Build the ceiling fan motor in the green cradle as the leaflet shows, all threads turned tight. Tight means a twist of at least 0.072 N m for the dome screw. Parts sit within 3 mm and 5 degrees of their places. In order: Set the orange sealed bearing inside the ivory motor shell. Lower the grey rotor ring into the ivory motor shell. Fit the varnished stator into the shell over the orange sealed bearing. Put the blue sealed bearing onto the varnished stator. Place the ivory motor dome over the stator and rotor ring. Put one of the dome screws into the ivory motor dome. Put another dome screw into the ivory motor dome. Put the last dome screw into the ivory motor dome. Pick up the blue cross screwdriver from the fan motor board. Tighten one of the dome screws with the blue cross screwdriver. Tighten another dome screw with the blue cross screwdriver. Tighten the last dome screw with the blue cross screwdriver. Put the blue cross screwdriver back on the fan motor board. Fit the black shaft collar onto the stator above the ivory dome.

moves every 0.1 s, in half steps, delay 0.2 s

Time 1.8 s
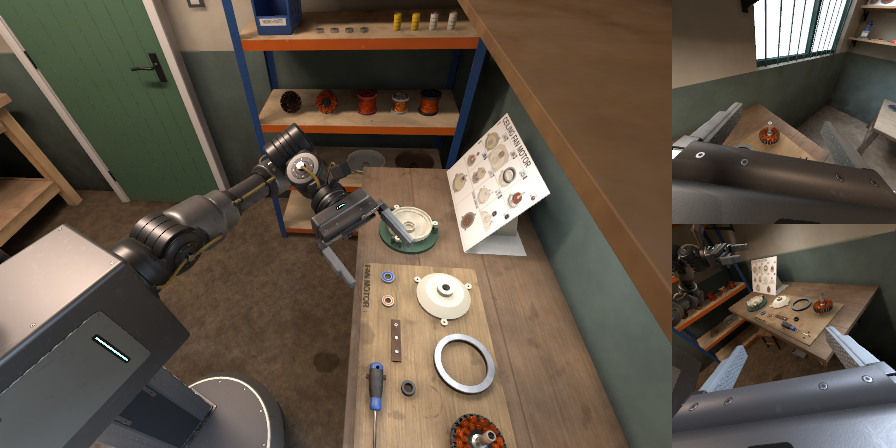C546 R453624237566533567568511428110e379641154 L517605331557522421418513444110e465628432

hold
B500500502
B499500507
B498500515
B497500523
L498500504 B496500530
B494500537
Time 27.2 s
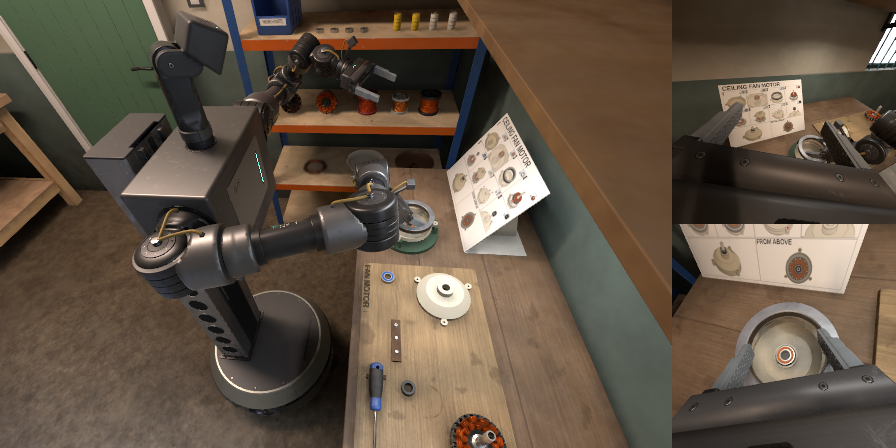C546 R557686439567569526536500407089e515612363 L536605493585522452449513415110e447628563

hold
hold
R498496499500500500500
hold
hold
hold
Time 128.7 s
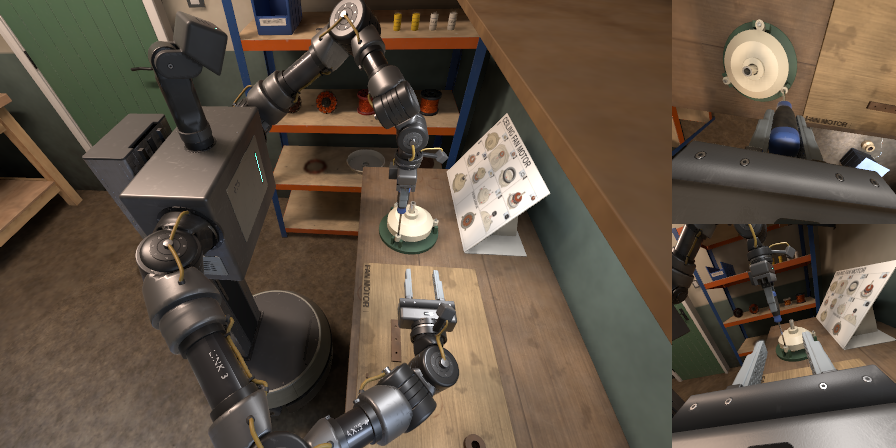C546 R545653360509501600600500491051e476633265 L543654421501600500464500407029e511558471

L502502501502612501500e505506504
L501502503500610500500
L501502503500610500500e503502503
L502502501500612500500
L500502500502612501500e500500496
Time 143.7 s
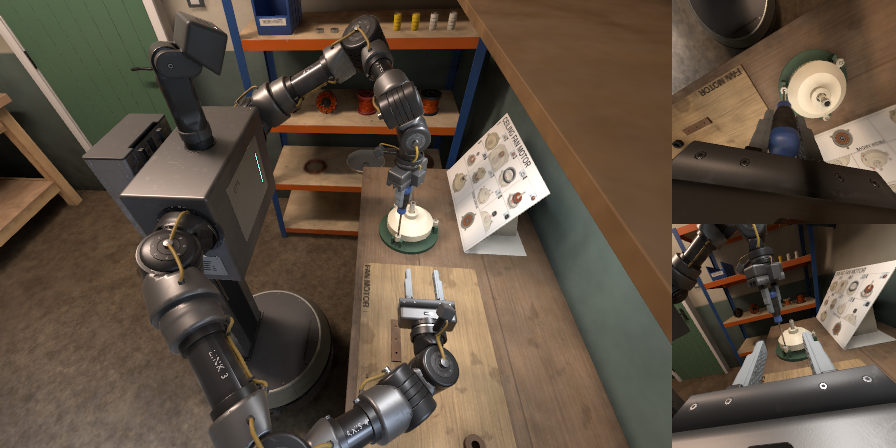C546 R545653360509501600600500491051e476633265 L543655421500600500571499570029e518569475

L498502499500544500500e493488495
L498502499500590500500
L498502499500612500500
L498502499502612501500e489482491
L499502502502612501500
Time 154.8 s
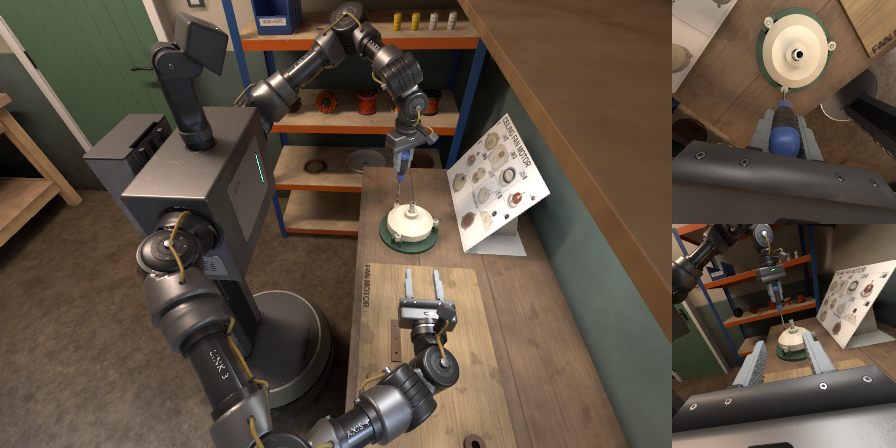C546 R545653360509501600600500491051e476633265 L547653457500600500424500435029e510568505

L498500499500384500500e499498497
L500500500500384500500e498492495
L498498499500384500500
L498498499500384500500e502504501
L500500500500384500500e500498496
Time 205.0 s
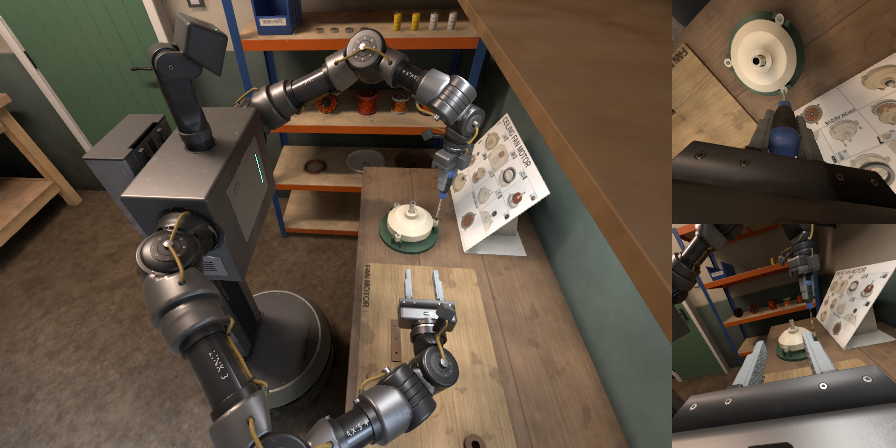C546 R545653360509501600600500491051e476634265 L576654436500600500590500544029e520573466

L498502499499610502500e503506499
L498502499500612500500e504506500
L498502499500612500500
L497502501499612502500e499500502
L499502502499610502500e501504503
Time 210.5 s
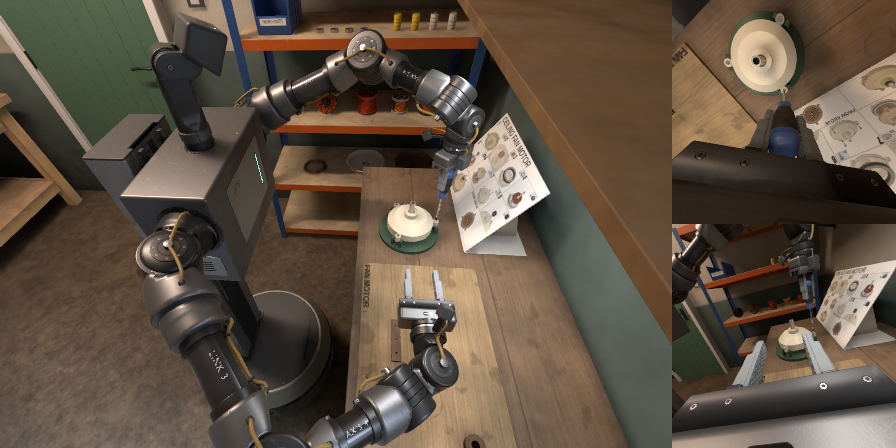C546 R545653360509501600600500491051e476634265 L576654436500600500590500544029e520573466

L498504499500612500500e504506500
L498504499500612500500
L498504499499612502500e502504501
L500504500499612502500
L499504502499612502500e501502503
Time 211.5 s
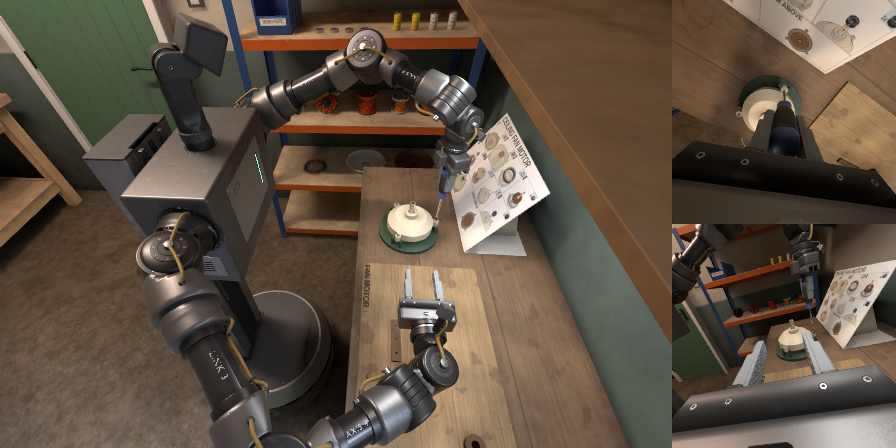C546 R545653360509501600600500491051e476634265 L575654436500600500502500400029e520573467

L499504502500614500500e502504501
L501504503499610502500e504508500
L501504503499610502500e503504499
L500504500500612500500e503502499
L500504500500612500500e503504499
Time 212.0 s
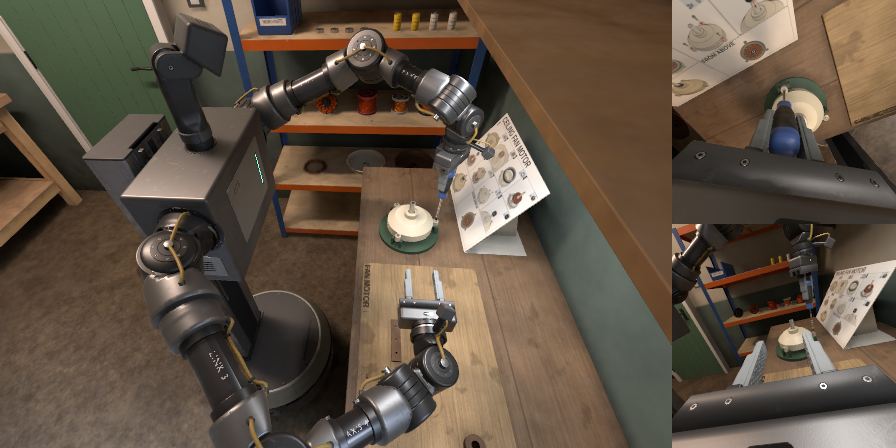C546 R545653360509501600600500491051e476634265 L576655436500600500417500444029e520573467

L500504500500612500500e503504499
L502502501500602500500e503504499
L502496501
L500490500500498500500
L497488501500440500500
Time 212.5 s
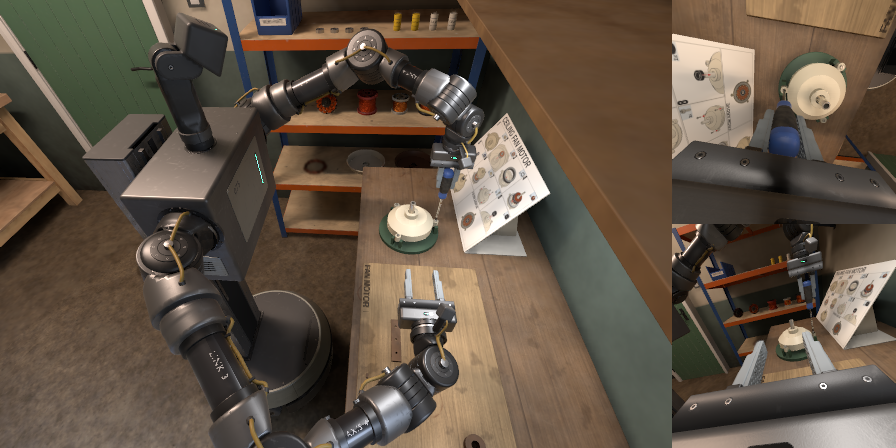C546 R545653360509501600600500491051e476634265 L576655436500600500404500526029e520574467

L497494501500404500500
L497498501500388500500e506512501
L500500500500386500500e502502496
L499500497500384500500e502500496
L498500499500384500500e501500498
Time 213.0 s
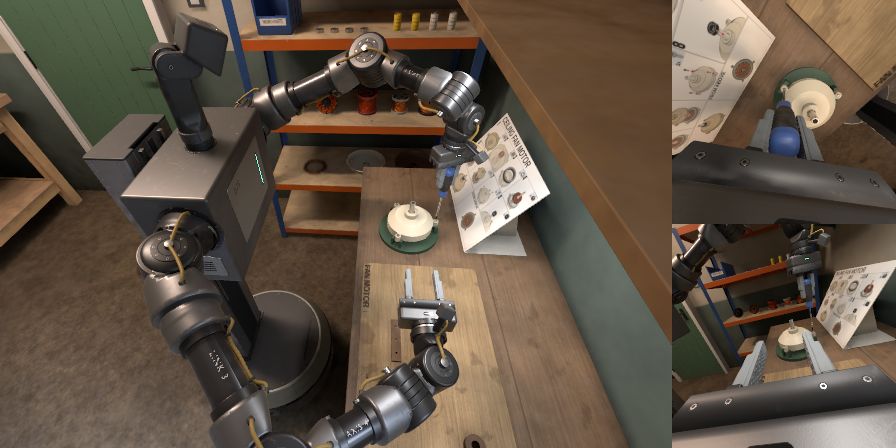C546 R545653360509501600600500491051e476634265 L576653436500600500414500450029e521575467

L498500499500382500500e500500500
L498498499500384500500e498498499
L499498497500384500500e499500497
L498498499500384500500e501502498
L501500498500384500500e499500497
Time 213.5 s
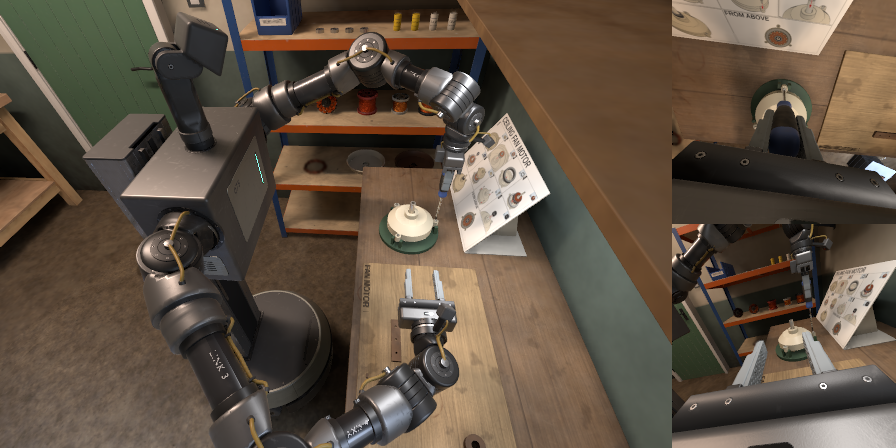C546 R545653360509501600600500491051e476634265 L575653436500600500499500400029e521575467

L500500500500384500500e501500498
L500498500500384500500e501500498
L500498500500384500500e501500498
L500500500500384500500e499498497
L501500498500382500500e499500497
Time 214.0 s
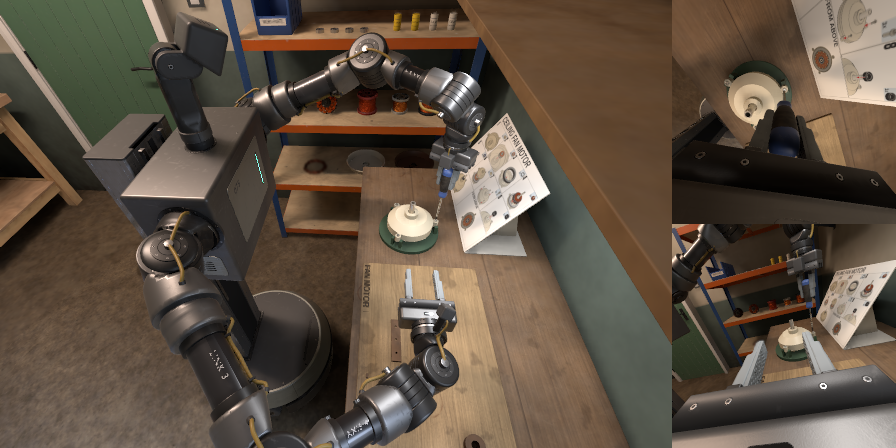C546 R545653360509501600600500491051e476633265 L575653436500600500586500449029e521576466

L501498498500384500500e501502498
L502498501500384500500e500502500
L501500503500384500500e500502500
L501500503500384500500e500500500
L500498500500384500500e500500500
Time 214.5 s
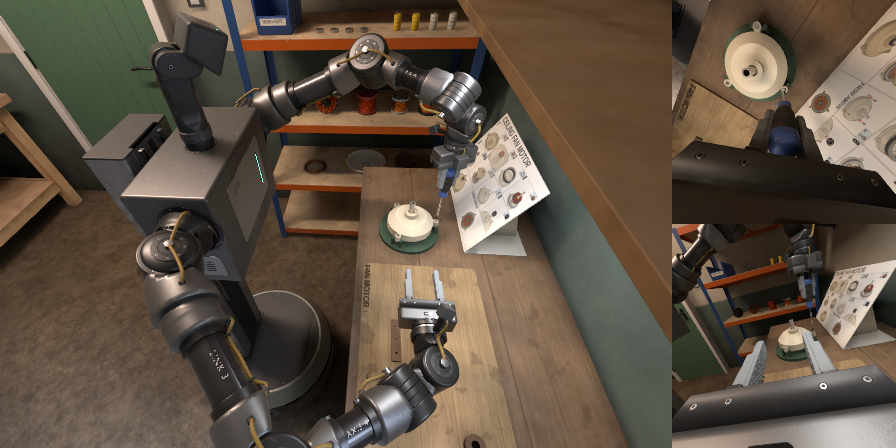C546 R545653360509501600600500491051e476634265 L576653436500600500587500549029e521576466

L500500500500390500500e499500502
L500506500500418500500
L499510502500450500500
L499510502500478500500
hold
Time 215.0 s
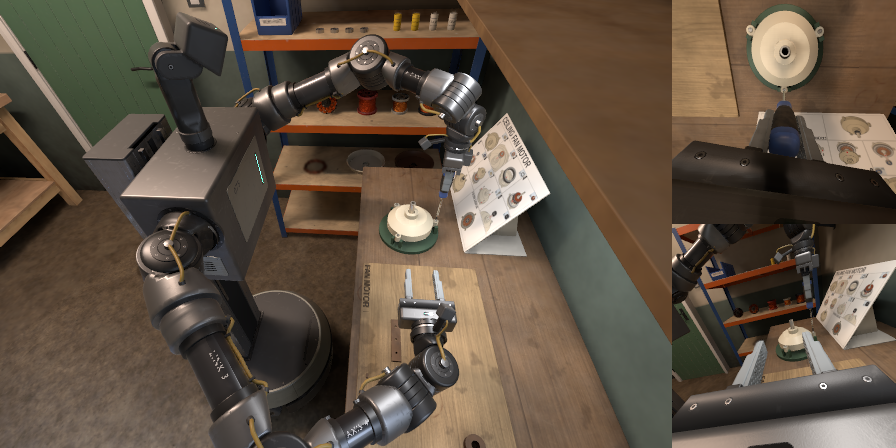C546 R545653360509501600600500491051e476633265 L576654436500600500524500597029e522577466

hold
L500502500500500500500
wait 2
L500502500500544500500
L500502500500590500500
L498504499500610500500e489476495
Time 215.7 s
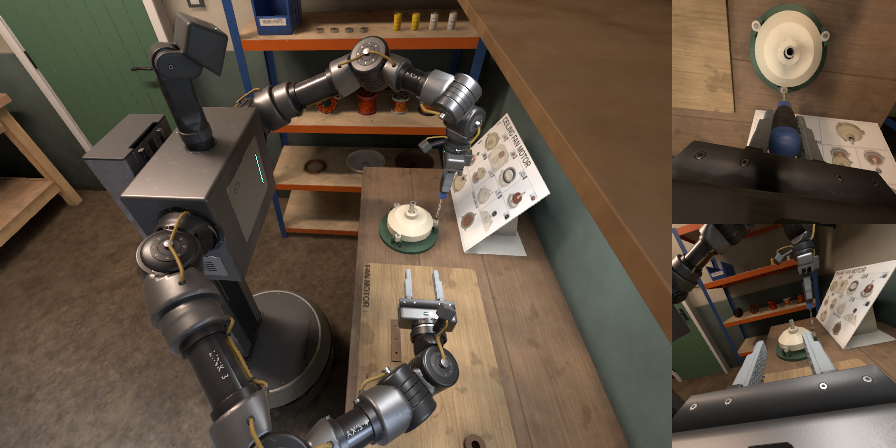C546 R545653360509501600600500491051e476633265 L576655436500600500524500597029e522577467

L498504499500612500500e491482496
L498504499500612500500e497492497
L498502499500612500500e502498496
L498504499499614502500e501500498
L498504499500612500500e503502499
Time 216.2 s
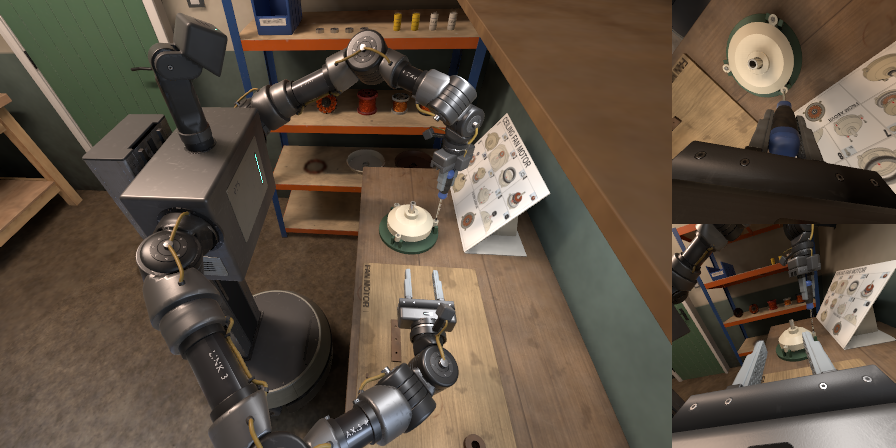C546 R545653360509501600600500491051e476634265 L576655436500600500594500535029e520573466

L498502499500612500500e503504499
L498502499500612500500e502504501
L499504502499612502500e502504501
L499504502499612502500e502502501
L499504502500612500500e502500501
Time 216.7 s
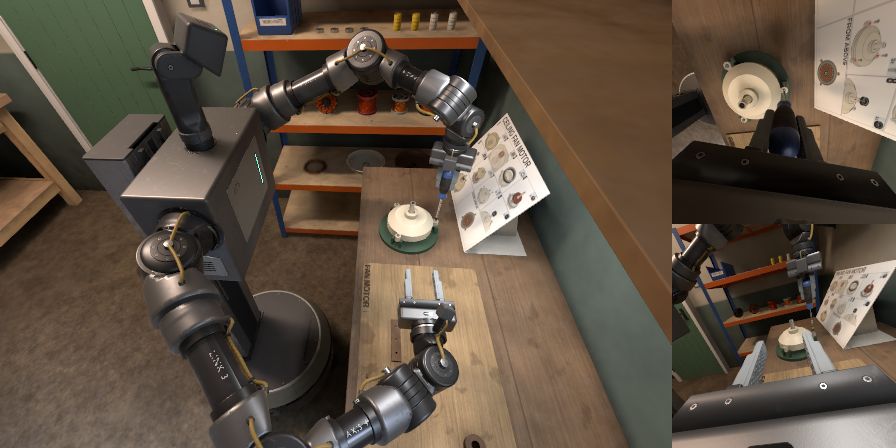C546 R545653360509501600600500491051e476634265 L575655436500600500580500440029e520574466

L497504501500612500500e502500501
L499504502500612500500e502502501
L499504502499612502500e502504501
L499504502499614502500e503504499
L499504502500612500500e503500499
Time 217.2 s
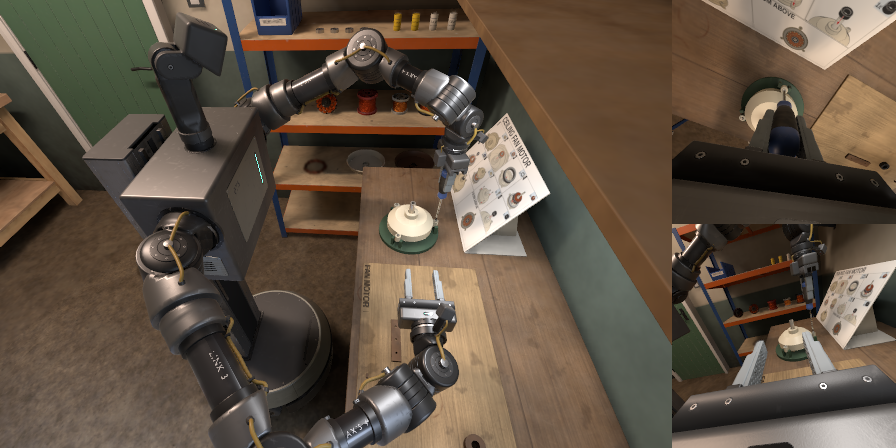C546 R545653360509501600600500491051e476634265 L575655436501600500492500400029e520573467

L500504500500612500500e503502499
L502504501500612500500e503504499
L502504501499612502500e503506499
L502504501499610502500e503504499
L500504500500612500500e501500498
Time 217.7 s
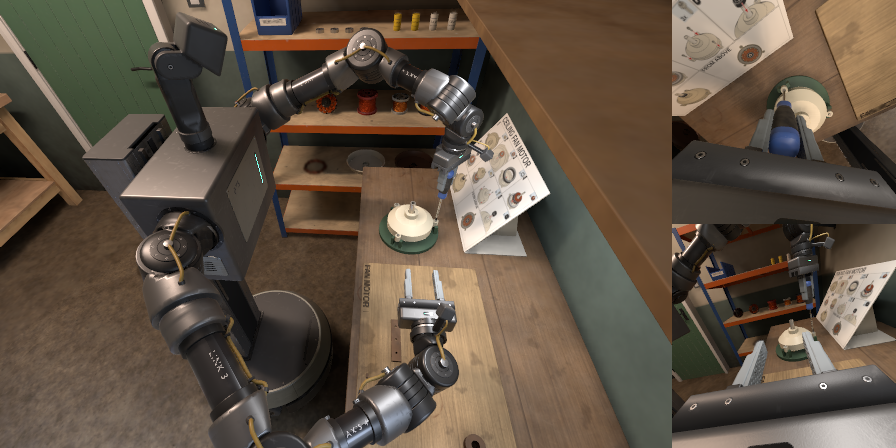C546 R545653360509501600600500491051e476634265 L576655436501600500411501453029e520573467

L500502500500602500500e502504501
L500496500
L501490503499498502500
L499490502500442500500
L497494501500404500500
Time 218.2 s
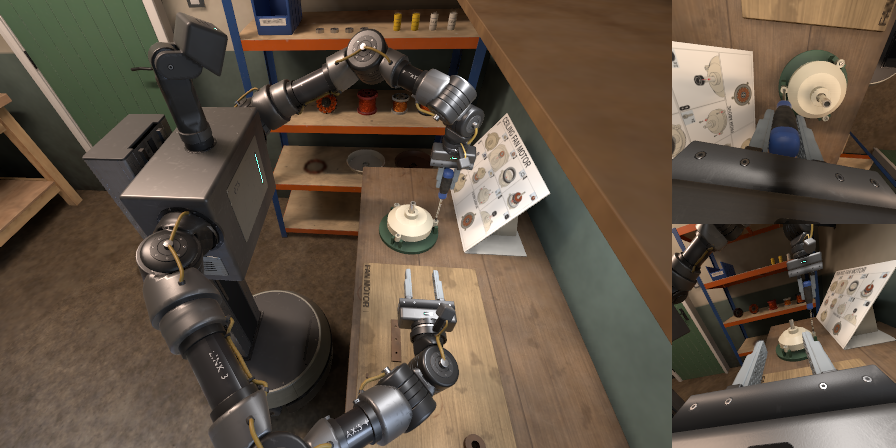C546 R545653360509501600600500491051e476633265 L576654436500600500403500525029e520574467

L498498499500388500500e506512502
L498500499500384500500e503506499
L498500499500384500500e501500498
L498498499500384500500e499498497
L498496499500384500500e499496497
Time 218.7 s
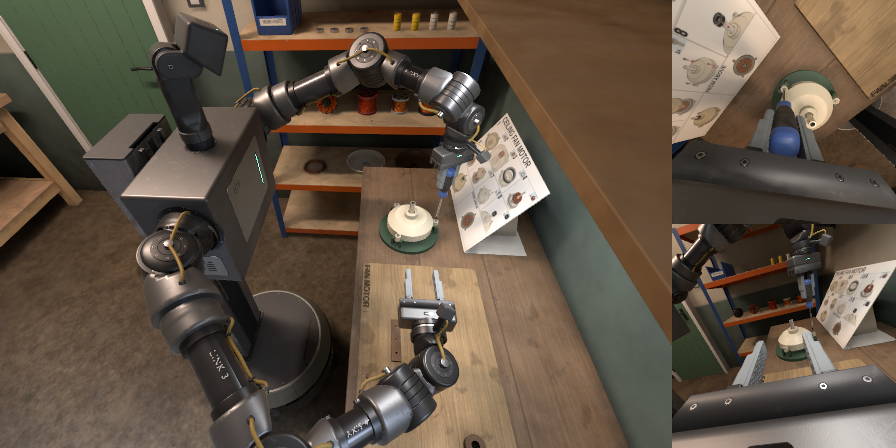C546 R545653360509501600600500491051e476634265 L576654436500600500419500441029e521576467

L499498497500386500500e501500498
L499500497500384500500e501500498
L500502500500384500500e501500498
L500500500500384500500e499500497
L500498500500384500500e499500497
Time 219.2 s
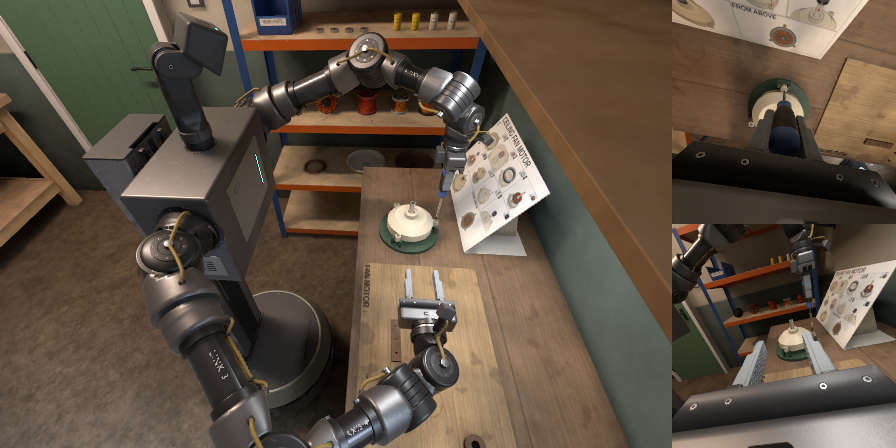C546 R545653360509501600600500491051e476633265 L575653436500600500510500401029e521576467

L498498499500382500500e501502498
L501498498500384500500e501500498
L501500498500384500500e502500496
L500500500500384500500e501500498
L500500500500384500500e501502498
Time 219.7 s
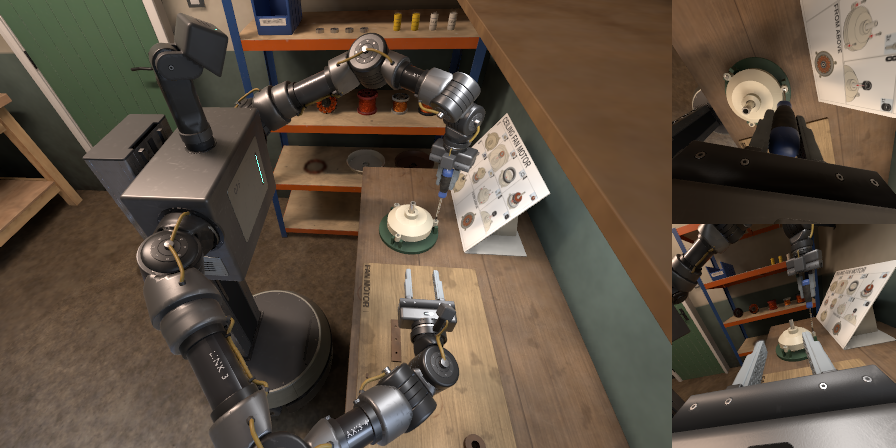C546 R545653360509501600600500491051e476633265 L576653436500600500591500459029e521576466

L502498501500384500500e501502498
L502498501500384500500e499498497
L499500502500384500500e500500500
L499500502500384500500e499502502
L499500502500388500500e499500502
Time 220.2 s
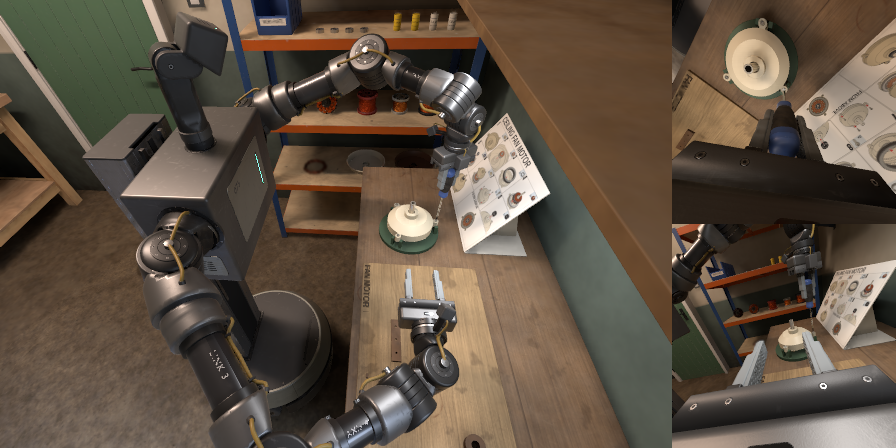C546 R545653360509501600600500491051e476634265 L576653436500600500581500558029e521576466

L499504502500416500500
L500510500498450499500
L500510500498478499500
L500504500500492500500
L500502500
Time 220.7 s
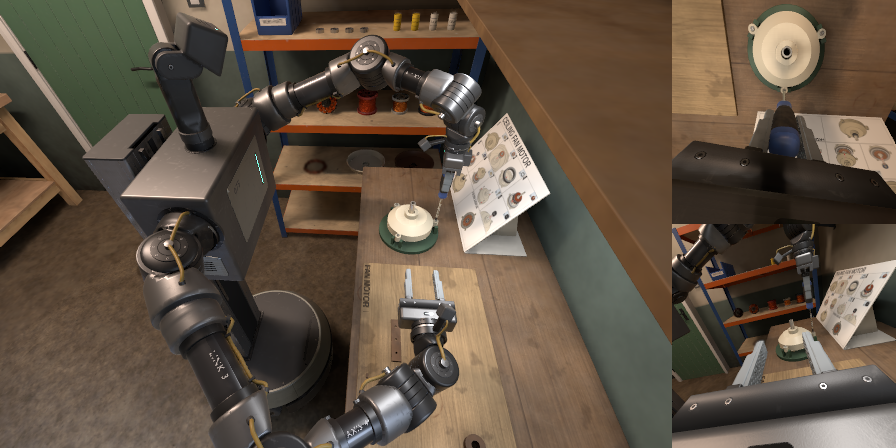C546 R545653360509501600600500491051e476634265 L576655436500600500522500598029e522578467

hold
hold
L500502500500546500500
L500502500500590500500e491480496
L498504499500612500500
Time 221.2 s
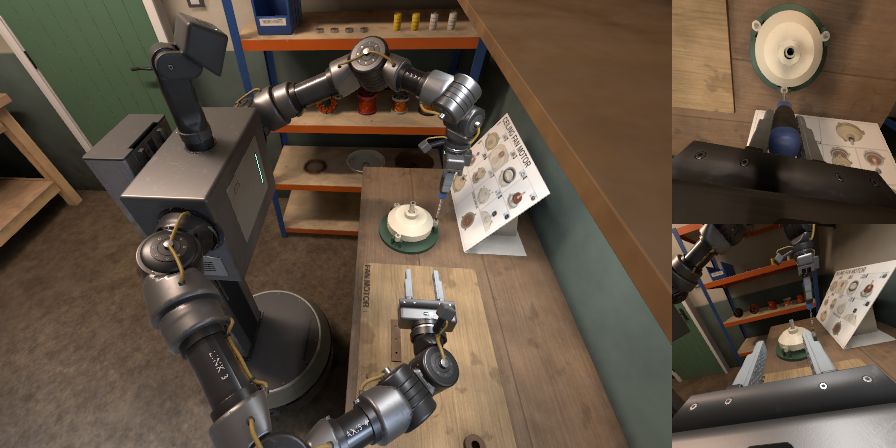C546 R545653360509501600600500491051e476634265 L576655436500600500523500597029e522577467

L498504499500610500500
L499504497500612500500e500496496
L500502500502612501500e502504496
L500502500499612502500
L498504499500610500500e502502501
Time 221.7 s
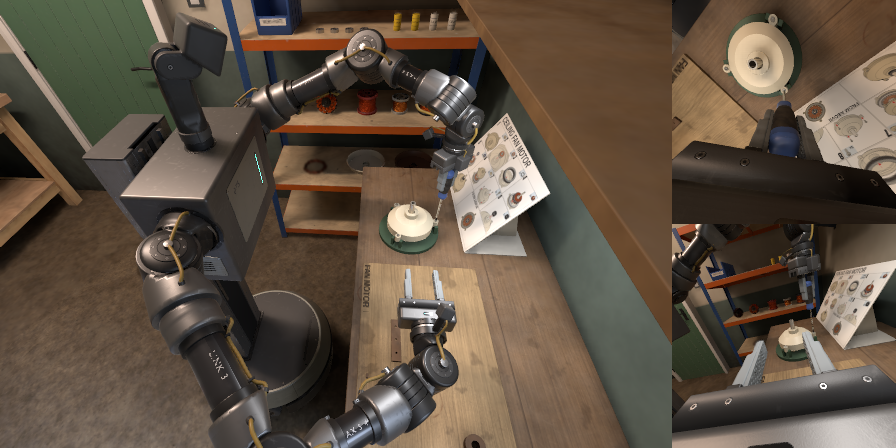C546 R545653360509501600600500491051e476634265 L576655436500600500594500535029e520574466

L498504499500614500500
L498502499500612500500e501502503
L499504502499612502500e503504503
L499504502499612502500e503506503
L499502502499610502500e501504503
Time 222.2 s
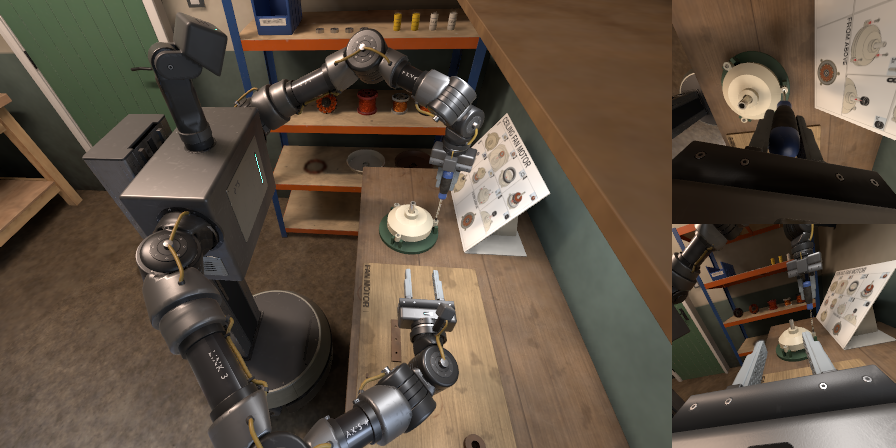C546 R545653360509501600600500491051e476633265 L575655436500600500580500439029e520573466

L497502501500612500500e501502503
L499504502500612500500e501502503
L499504502499610502500e500502500
L499502502499610502500e502504501
L500502500500610500500e502502501
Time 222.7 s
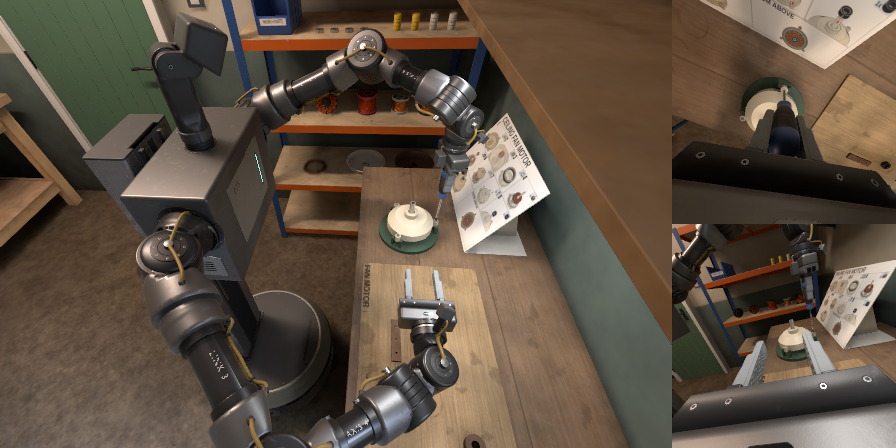C546 R545653360509501600600500491051e476634265 L575655436500600500491500400029e520573467

L499502502500612500500e502500501
L499504502500612500500e503502499
L501504503499612502500e503506499
L502504501499612502500e503506497
L502504501500612500500e502500496
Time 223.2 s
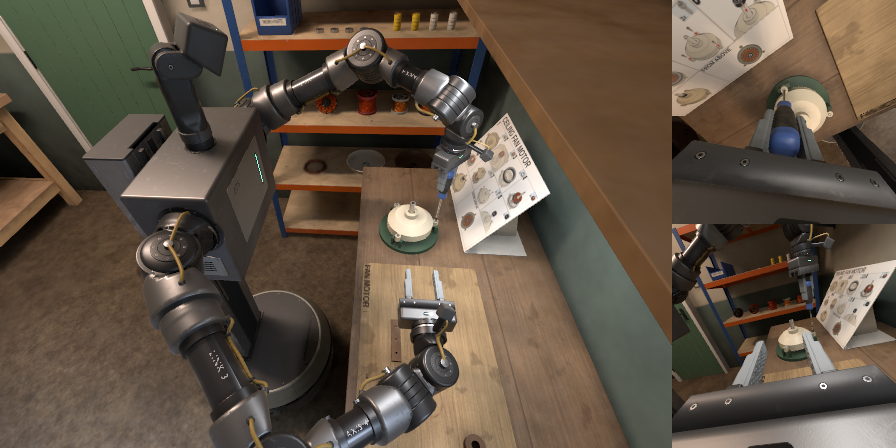C546 R545653360509501600600500491051e476634265 L575655436501600500412501453029e520573467

L500502500500600500500e501502498
L500496500
L500490500500498500500
L500488500500442500500
L497494501500404500500
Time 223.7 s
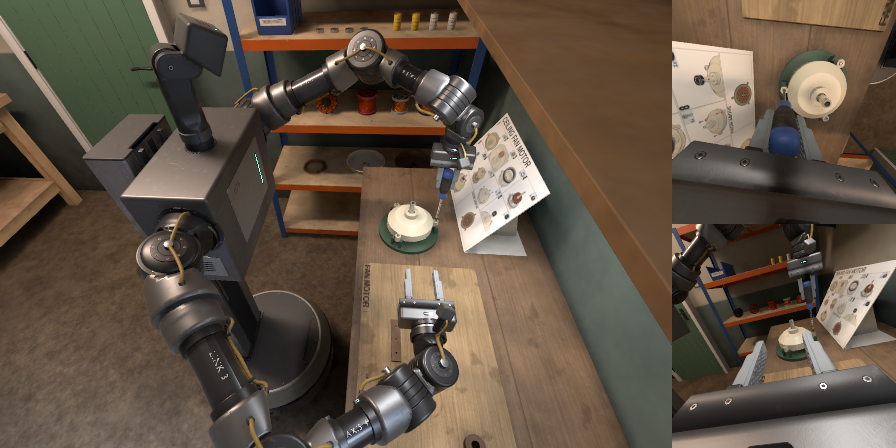C546 R545653360509501600600500491051e476634265 L576655436500600500403500525029e520573467

L497498501500386500500
L499500502500384500500e504506500
L498500499500386500500e500496496
L497498497500384500500e497494497
L498498499500384500500e501500498
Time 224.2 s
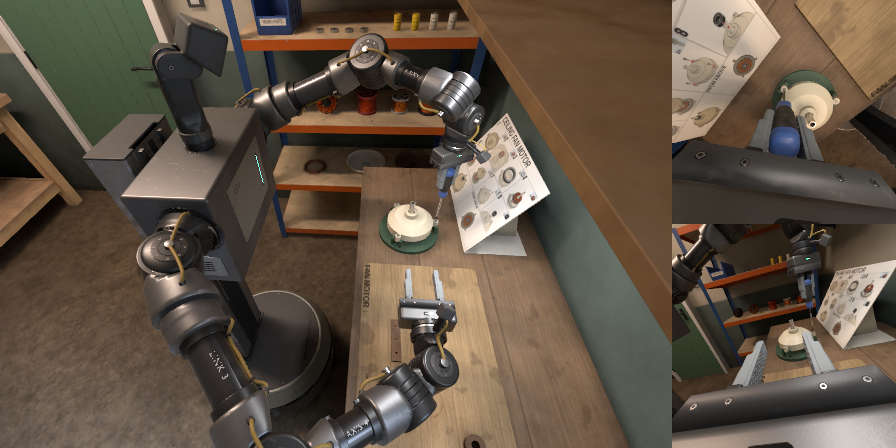C546 R545653360509501600600500491051e476634265 L576654436500600500419500441029e521576467

L500500500500382500500e499498497
L500500500500384500500e501500498
L499500497500384500500e501500498
L499498497500386500500e501502498
L500498500500384500500e499500497
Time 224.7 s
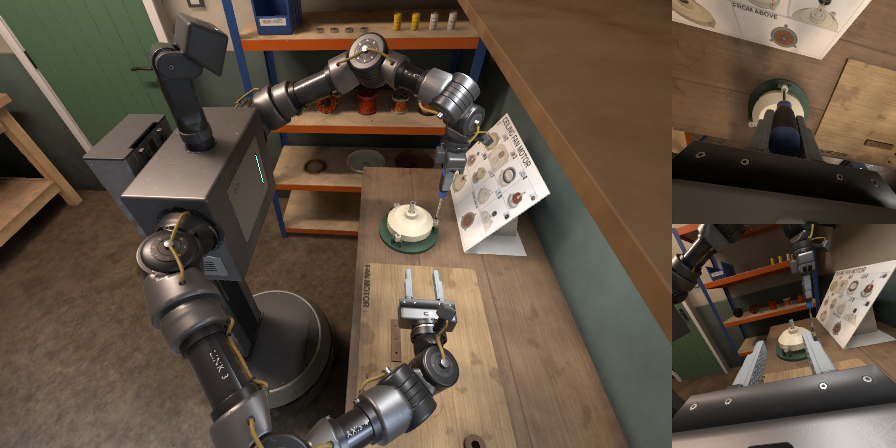C546 R545653360509501600600500491051e476633265 L575654436500600500511500401029e521576467

L500498500500384500500e499498497
L500500500500384500500e501500498
L501500498500384500500e501502498
L500500500500384500500e501502498
L500498500500384500500e500500500
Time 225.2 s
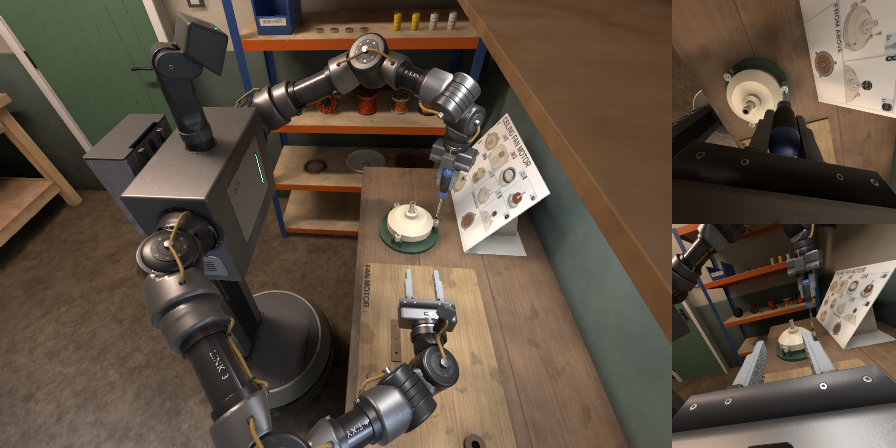C546 R545653360509501600600500491051e476633265 L575654436500600500591500459029e521576466

L502498501500382500500e498498499
L502498501500382500500e500502500
L500500500500386500500e500502500
L500500500500384500500e499500502
L499500502500388500500e499498502
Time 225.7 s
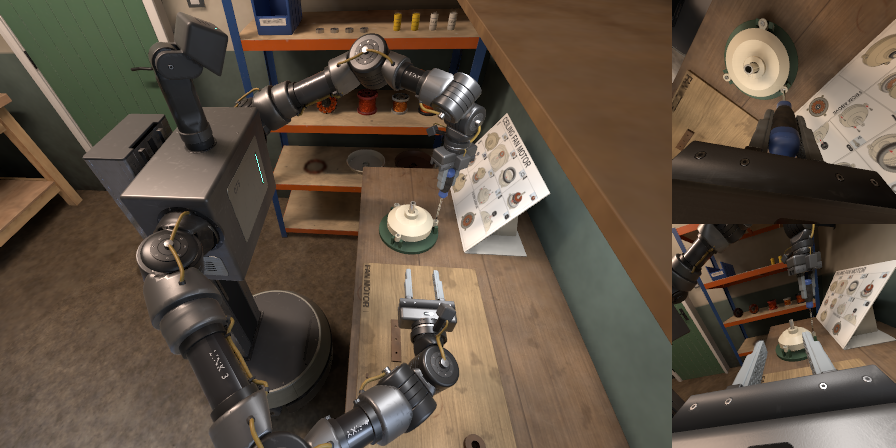C546 R545653360509501600600500491051e476633265 L576653436500600500582500558029e521576466

L499504502500416500500
L499510502500450500500
L502510501500476500500
hold
L500502500500500500500
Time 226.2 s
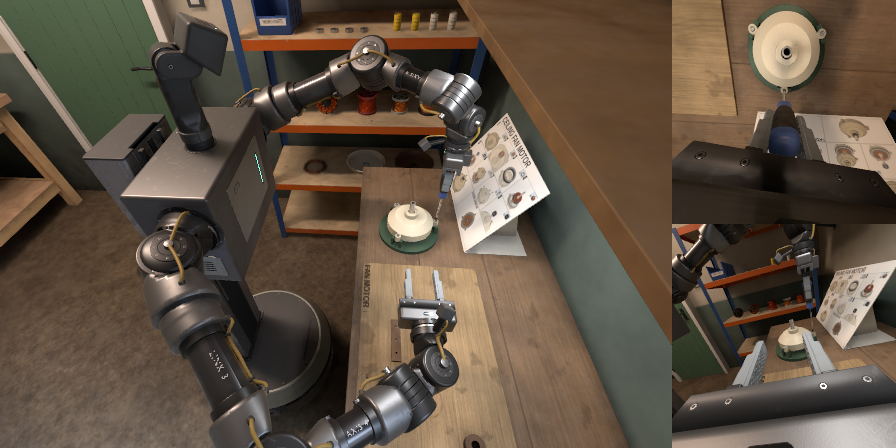C546 R545653360509501600600500491051e476633265 L576655436500600500522500598029e522578467

hold
hold
L500502500500546500500e494486499
L500502500500590500500
L498504499500610500500
